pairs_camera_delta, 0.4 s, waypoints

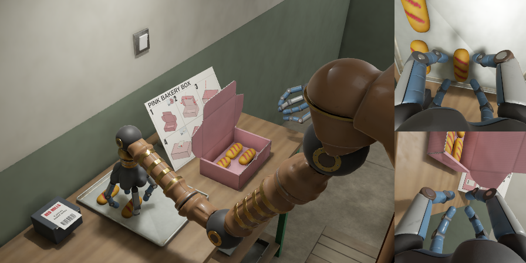R 369 -90 1769, -82 38 43, -27 -92 29, 42, tips 0 -31 179, 30 0 179, 0 30 179, -30 0 179. L -235 244 1485, -7 79 61, 93 -17 33, 84, tips 0 52 179, 52 0 179, 0 -52 179, -52 0 179. Base. Camera 1936, 0 -82 -57

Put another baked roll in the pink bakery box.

R: position x=+0 y=+0 z=+0 rotation rx=+0.0 ry=+0.0 rz=+0.0 grip=+1 thumb thumb_x=+0 thumb_y=+0 thumb_z=-1 index index_x=+0 index_y=+0 index_z=+0 middle middle_x=+0 middle_y=+0 middle_z=+0 ring ring_x=+0 ring_y=+0 ring_z=+0 | L: position x=+0 y=+23 z=+16 rotation rx=-2.5 ry=+2.1 rz=-3.2 thumb thumb_x=+0 thumb_y=+0 thumb_z=+0 index index_x=+0 index_y=+0 index_z=+0 middle middle_x=+0 middle_y=+0 middle_z=+0 ring ring_x=+0 ring_y=+0 ring_z=+0
